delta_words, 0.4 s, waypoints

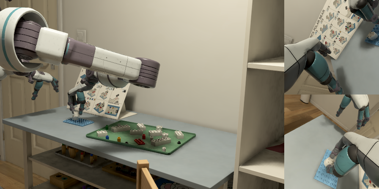R -339 492 1923, 0 100 0, -84 0 54, 13, tips 22 33 153, 25 79 154, 9 56 79. L -540 426 2050, -11 88 47, -75 24 -62, 119, tips 22 14 152, 30 -130 154, 6 -130 154. Camera 567, 1 20 98, 100 -3 0

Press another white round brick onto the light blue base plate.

R left 41 down 22 away 38 tipaway 0 close 13t505529491i503474491m500499500 L right 1 tipaway 0
